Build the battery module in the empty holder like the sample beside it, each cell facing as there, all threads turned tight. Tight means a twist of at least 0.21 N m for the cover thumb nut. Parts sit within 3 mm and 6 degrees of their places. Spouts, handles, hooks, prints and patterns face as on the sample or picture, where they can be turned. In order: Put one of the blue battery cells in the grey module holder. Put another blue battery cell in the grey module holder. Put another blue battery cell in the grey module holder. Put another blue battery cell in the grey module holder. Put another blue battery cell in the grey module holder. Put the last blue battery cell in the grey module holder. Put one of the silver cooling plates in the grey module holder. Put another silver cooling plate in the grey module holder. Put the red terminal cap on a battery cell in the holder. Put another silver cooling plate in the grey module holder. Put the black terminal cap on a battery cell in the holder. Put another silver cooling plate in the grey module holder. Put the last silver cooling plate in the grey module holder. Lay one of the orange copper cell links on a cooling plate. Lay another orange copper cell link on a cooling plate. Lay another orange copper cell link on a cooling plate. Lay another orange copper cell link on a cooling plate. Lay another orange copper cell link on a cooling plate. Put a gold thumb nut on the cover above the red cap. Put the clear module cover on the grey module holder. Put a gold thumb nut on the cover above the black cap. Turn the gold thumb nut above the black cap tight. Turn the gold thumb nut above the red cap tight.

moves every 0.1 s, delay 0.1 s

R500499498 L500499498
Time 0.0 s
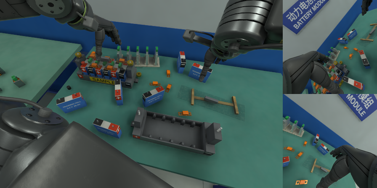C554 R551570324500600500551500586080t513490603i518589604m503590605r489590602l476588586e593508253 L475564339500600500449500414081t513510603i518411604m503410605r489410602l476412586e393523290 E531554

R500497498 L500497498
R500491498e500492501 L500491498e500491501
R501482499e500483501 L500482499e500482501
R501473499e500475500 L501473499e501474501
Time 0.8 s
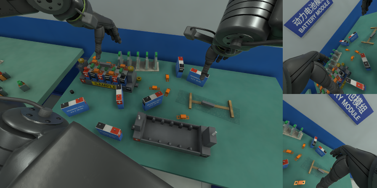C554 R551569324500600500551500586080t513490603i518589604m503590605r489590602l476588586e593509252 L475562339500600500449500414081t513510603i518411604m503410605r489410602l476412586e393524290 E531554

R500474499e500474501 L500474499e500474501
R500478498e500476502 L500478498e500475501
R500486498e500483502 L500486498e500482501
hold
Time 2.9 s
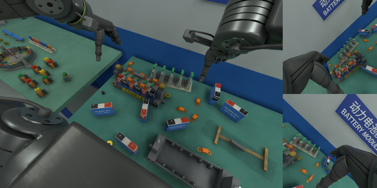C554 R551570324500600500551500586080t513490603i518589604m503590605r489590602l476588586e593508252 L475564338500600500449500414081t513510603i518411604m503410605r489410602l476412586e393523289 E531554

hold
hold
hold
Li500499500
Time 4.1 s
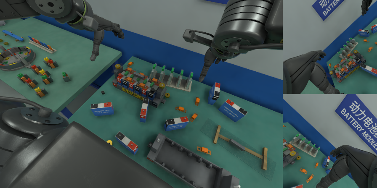C554 R551570324500600500551500586080t513490603i518589604m503590605r489590602l476588586e593508253 L475564339500600500449500414081t513531590i518392591m503390592r489391590l475398573e393523290 E531554

Ri500501500 Ll499497497
Rt500495498i500506497m500503498r500501500
Rt500488494i500512494m500510495r500506497l500503498
Rt498484490i500517489m500515491r500510494l499508494
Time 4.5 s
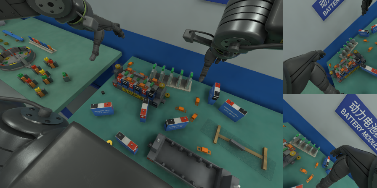C554 R551570324500600500551500586080t513487602i518591604m503591604r489591602l476588586e593508253 L475564339500600500449500414081t512531589i518390590m503390591r489389588l474395570e393523290 E531554

Rt499485489i500517487m500514490r500517489l498514488
Rt500490492i500512490r500513491l498514486
Rt501495495i500505494m500507494r500507494
Rt501498497i500503497r500505495
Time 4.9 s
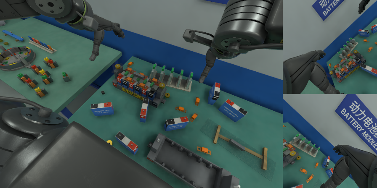C554 R551570324500600500551500586080t512470591i518608592m503607594r489607592l475601574e593508253 L475564339500600500449500414081t512531589i518390590m503390591r489389588l474395570e393523290 E531554

hold
Rt500499499i500501499l499503497 E495500
E475502
E448504
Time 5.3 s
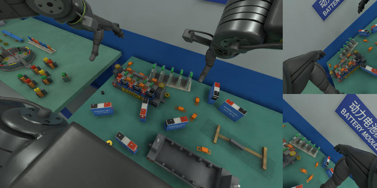C554 R550570325500600500550500586080t513469589i518610590m503610591r489611588l474604571e593508254 L474564339500600500450500414081t512531589i518390590m503390591r489389588l474395570e392523289 E530554

E428505
E430505
E452503
hold
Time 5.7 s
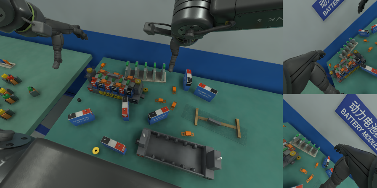C555 R524570335500600500526500597080t512469589i518610590m503610591r489611588l474605570e584508277 L447563328500600500474500403081t512531589i518390590m503390591r489389588l474395570e381523258 E515555

hold
hold
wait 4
R500500498499501502500
R496503496496503507500e501502501
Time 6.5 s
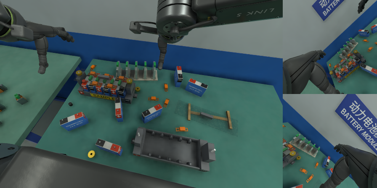C555 R518570336500600500521500598080t512469589i518610590m503610591r489611588l474605570e581508282 L442563325500600500479500402081t512531589i518390590m503390591r489389588l474395570e380523252 E512555

R490507494492507514500e501504502
R483509492488511521500e501505504
R476509491484517529500e502508505
R468506491479522537500e503510506
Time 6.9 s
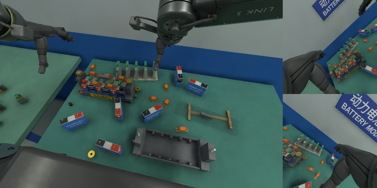C555 R515572334486599492527511596080t512469589i518610590m503610591r489611588l474605570e581509282 L442563325500600500479500402081t512531589i518390590m503390591r489389588l474395570e380523252 E512555

R462501493474529544500e504512506
R458491499470536550500e505514507
R457480509466543555500e506516508
R461469522461549559500e507518508
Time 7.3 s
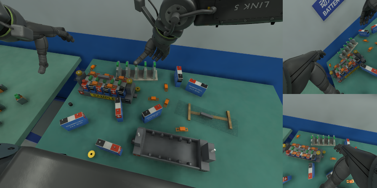C555 R502573332445581479538547580080t513469589i518610590m503610591r489611588l474605570e582512284 L442563325500600500479500402081t512531589i518390590m503390591r489389588l474395570e380523252 E512555

R470460538456555562500e507520508
R485454556452561565500e508522508
R505454573448565566500e508523508
R529462585445567568500e508524508
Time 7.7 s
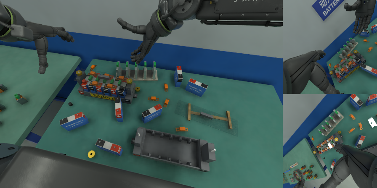C555 R487558344401508513510598515080t513469589i518610590m503610591r489611588l474605570e584518287 L442563325500600500479500402081t512531589i518390590m503390591r489389588l474395570e380523252 E512555

R553476591442569569500e507523507
R574495590441570570500
R588514580441570570500
R595533565443569569500e504522506
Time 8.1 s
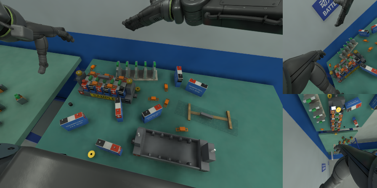C555 R502547377455481587428566478080t513469589i518610590m503610591r489611588l474605570e587526289 L442563325500600500479500402081t512531589i518390590m503390591r489389588l474395570e380523252 E512555

R593547546446567567500e502521506
R585558526449565565500e501519505
R573562509454562561500e500519505
R559561495458559556500e499516504
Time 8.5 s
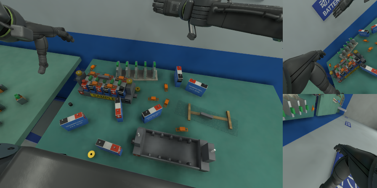C555 R536563397527541587406491533080t513469589i518610590m503610591r489611588l474605570e588533291 L442563325500600500479500402081t512531589i518390590m503390591r489389588l474395570e380523251 E512555

R545557485462554550500e498514504
R532549479467549543500e497511504
R522541477471542536500e497510504
R514533478476535528500e497509503
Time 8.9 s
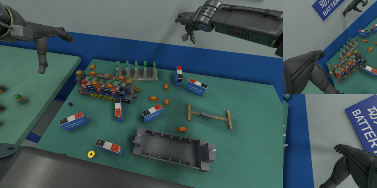C555 R553585393525591534462477590080t513469589i518610590m503610591r489611588l474605570e588538292 L442563325500600500479500402081t512531589i518390590m503390591r489389588l474395570e380523251 E512555

R509524481481527522500e497507503
R505516485486519515500
R503509490492512509500
hold
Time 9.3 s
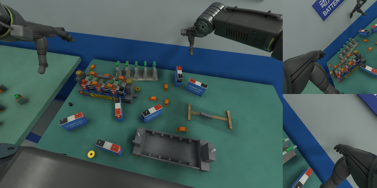C555 R556595385503600503502496600080t513469589i518610590m503610591r489611588l474605570e587540293 L442563325500600500479500402081t512531589i518390590m503390591r489389588l474395570e380523251 E512555

hold
hold
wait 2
R501499498
R502498497
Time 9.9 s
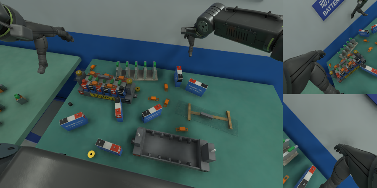C555 R556596384500600500507500600080t513469589i518610590m503610591r489611588l474605570e587540293 L442563325500600500479500402081t512531589i518390590m503390591r489389588l474395570e380523251 E512555

hold
hold
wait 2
L501500499
L501503500500500497500
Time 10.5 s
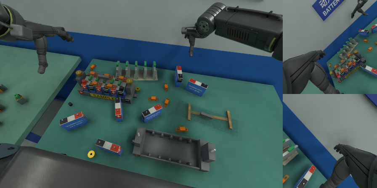C555 R557596384500600500507500600080t513469589i518610590m503610591r489611588l474605570e588540293 L442563325500600500479500402081t512531589i518390590m503390591r489389588l474395570e380523251 E512555

L502508503500501494500e494519508
L506514507499502490500e489534514
L512521511499504487500e489547523
L523527514498506485500e492556533
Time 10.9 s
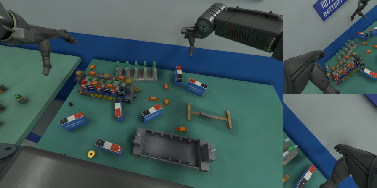C555 R557596384500600500507500600080t513469589i518610590m503610591r489611588l474605570e588540293 L443566327508600499478501402081t512531589i518390590m503390591r489389588l474395570e378528253 E512555

L539531516498510484500e498561545
L557533514497515485500e508563559
L575532510498520488500e522561570
L589530503500524493500e534545576
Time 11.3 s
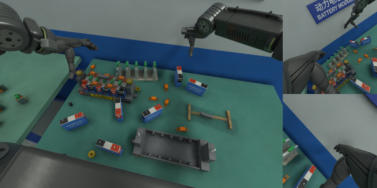C555 R557596384500600500507500600080t513469589i518610590m503610591r489611588l474605570e588541293 L458578332526596493465503406081t512531589i518390590m503390591r489389588l474395570e377548267 E512555

L597526494503528499500e545528579
L597523485505530504500e555509577
L590521478508530508500e561497570
L578520474510528511500e562484560
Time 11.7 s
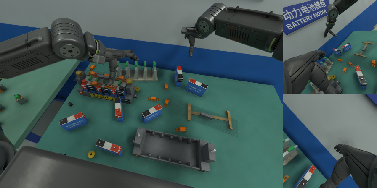C555 R557596384500600500507500600080t513469589i518610590m503610591r489611588l474605570e588540292 L490587330524596486437505423081t512531589i518390590m503390591r489389588l474395570e391561293 E512555

L563520474512525513500e557479548
Re498501501 L547518477512521513500e551475536
L532515482510516511500e541478524
L519511488508511508500e529484515
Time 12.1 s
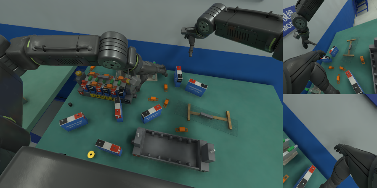C555 R556597383500600500507500600080t513469589i518610590m503610591r489611588l474605570e587540292 L510594322506600495416502445081t512531589i518390590m503390591r489389588l474395570e411555312 E512555

L509506493e515489507
Le506495503
Re498503502
L500498499500500500500
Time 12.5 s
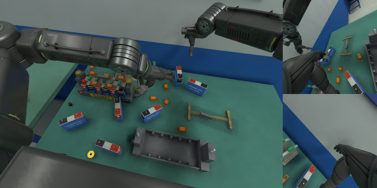C555 R557597383500600500507500600080t513469589i518610590m503610591r489611588l474605570e587540292 L514597320500600500413500451081t512531589i518390590m503390591r489389588l474395570e418550316 E512555

L500500499
hold
R500502498t500505504i500495504m500495504r500495504l501497504 L500502498t500495504i500507505m500505504r500506505l501503504
R500507498 L500507498
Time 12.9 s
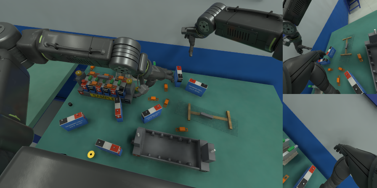C555 R557596383500600500507500600080t513469589i518610590m503610591r489611588l474605570e588540292 L514596321500600500413500451081t512531589i518390590m503390591r489389588l474395570e418550316 E512555

R500517498i500495504m500495504r500495504l501497504 L500517498i500507505m500504504r500506504l501503504
R500529498t500502502i500495504m500495504r500496504l502496505 L500529499i500504503m500504504r500505503l502504505
R500541498i500496503r500496503 L500541499t500499501m500504503e501522500
R500551498499500500500t500501501 L500550499t500499501e501527499
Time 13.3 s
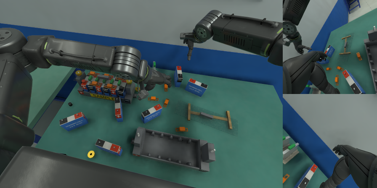C555 R557603383500600500507500600080t513474594i518603595m503603597r489605593l476600576e588543293 L514603321500600500413500451081t512526593i518398596m503396596r489397594l476400576e418553316 E512555

R500553498t500503502 L500552499t500497502m500502501e504527499
R500550498t500502501 L500550498t500499501i500502501
R499541498t500505503i500495502m500497501 L500541498t500494503i500505502m500503501
R499529498t500501500i500499500m500499500 L500529498t500499500i500501500m500500501
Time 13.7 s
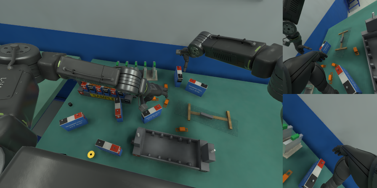C555 R557621383500600499507501600080t512477596i518601597m503602598r489602594l476599577e585552294 L514621320500600500413500451081t512524595i517400597m503398598r489398595l476401577e419562316 E512555

R500517498t501500500i500501500m500501500 L500517498t500499500i500498499m500499500
Rt500499500
Rm500501500 Lt501501500
Lt501501500
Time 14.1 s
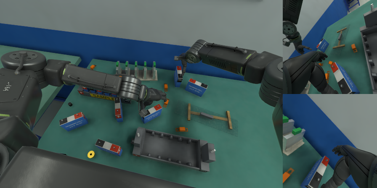C555 R556628383500600499507501600080t513478596i518601597m503602598r489602594l476599577e584557295 L514627320500600500413500451081t512521596i518399597m503398598r489398595l476401577e420568315 E512555

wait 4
R499499498 L500499498
L500498498
hold
L500499499
hold
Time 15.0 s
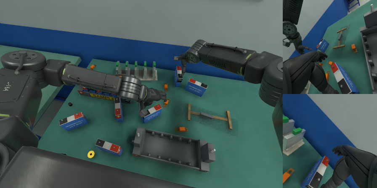C555 R556628383500600499507501600080t512477596i518601597m503602598r489602594l476599577e584557295 L514627320500600500413500451081t513522596i518399597m503398598r489398595l476401577e420568315 E512555

hold
R500504498 L500505498
R499511498e493504502 L500512498500501500500
R499521497501500499500e491511503 L499523497
R499526497 L499529497
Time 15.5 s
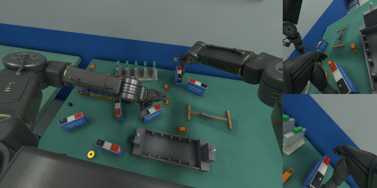C555 R556630383500600499507501600080t512477596i518601597m503602598r489602594l476599577e583558295 L514630320500600500412500452081t513522596i518399597m503398598r489398595l476401577e420569315 E512555

R499525497 L499528498501500500500
R500520497t500502501i500496502m500497502r500498502l500498502 L499522498t500498502i500503502m500503502r500502502l500502502
R500512498t500505503i500494504m500494503r500496503l500496504 L500513499t500495503i500505503m500505503r500505503l500504504
Rm500495503r500495503l500496504 Li500505503m500505503r500505503l500504504
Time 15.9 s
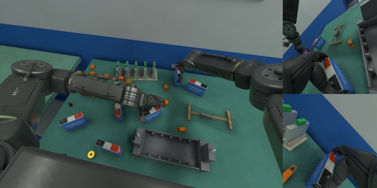C555 R556639383500600500507500600080t513478597i518599598m503600599r489601595l476598578e581563295 L514639320500600500412500452081t513522597i517400598m503399599r489399596l476402578e421574313 E512555

R500501498i500495503m500495503r500495503l500495504 Lt500496502i500505503m500505503r500505503l500505504
Rt500499500i500499500m500496503r500495503 L500500499t500502499i500504503m500505503r500504503
Rt500497498m500495503r500496503l500494504 Li500499500m500505503r500504503l500506504
Rt501499499i500497501m500499500r500495503 Li500499499m500505503r500505503l500506504
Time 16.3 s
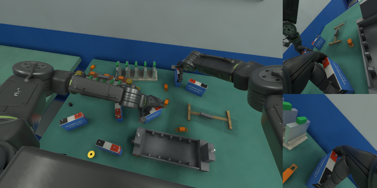C555 R556639383501600500507500600080t512480599i518597600m503595603r490595599l476592583e580564295 L514640320500600501412500452081t512520598i517403600m503406603r490405600l476408583e421575313 E512555

Rt500511504i500491504m500497500r500495502 Lt500499500i500503501m500501500r500506502
Rt501525507i500485505m500493500 Lt500488505i500511504m500504500
Rt501533507i500480506m500490502 Lt501476508i500517506m500507501
Rm500489501 Lt501467507i500521506m500511501
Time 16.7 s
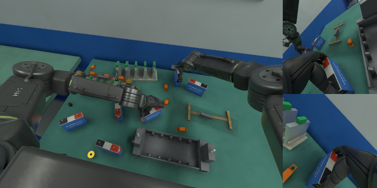C555 R556639383501600500507500600080t512485600i518595601m503594603r490590602l476588585e580564295 L514640320500600501412500452081t512518599i517405601m503407603r490411602l476413586e421575313 E512555

Rt501529504i499479506m500487502r500498500l500499501 Lm500511501
Ri499478506 Lt501468504i499523506m500514502r500503500l500502501
Lm500515502
Lt501471504i499525507m500516503
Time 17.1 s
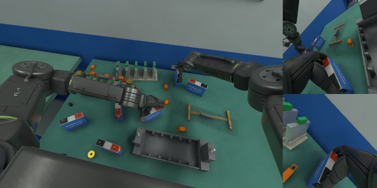C555 R556639383501600500507499600080t513487601i518596601m503594603r490588602l476588586e581564296 L514640320500600500412500452081t513514601i518404601m503406603r490413602l476414587e421575314 E512555

hold
R500500499 L501500500
R500495499 L501496499
R500489498t499525503i499475506m501484502 L500489498t500473503i499529507m501518502
